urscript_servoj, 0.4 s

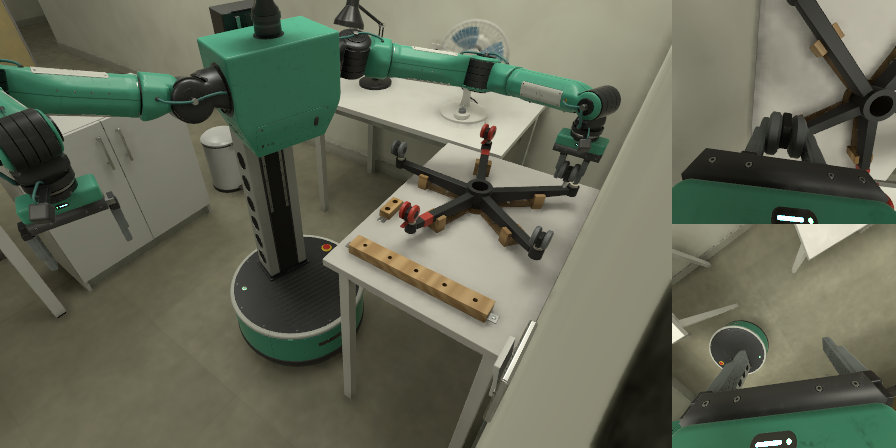R joints 15 108 -7 107 110 -93 14, 422 -556 345, 0 0 -100, 0 -100 0, 110. L joints 71 56 -61 68 -105 98 116, 668 538 174, 0 1 -100, -95 -30 0, 41. Torso joints 623. Base. Camera 1083 -469 820, -64 40 -66, 56 83 -4
servoj([0.2664, 1.8926, -0.1202, 1.8761, 1.9159, -1.6221, 0.2523]) # right
rq_move(0) # right
servoj([1.2411, 0.9768, -1.0595, 1.1905, -1.8371, 1.7164, 2.0227]) # left
rq_move(161) # left
set_torso([0.623])
set_base([0.000, 0.000, 0.0000])

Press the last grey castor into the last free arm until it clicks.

servoj([0.2649, 1.8926, -0.1195, 1.8756, 1.9155, -1.6220, 0.2521]) # right
servoj([1.2069, 1.0306, -1.0530, 1.0404, -1.8334, 1.6419, 1.8277]) # left
rq_move(187) # left
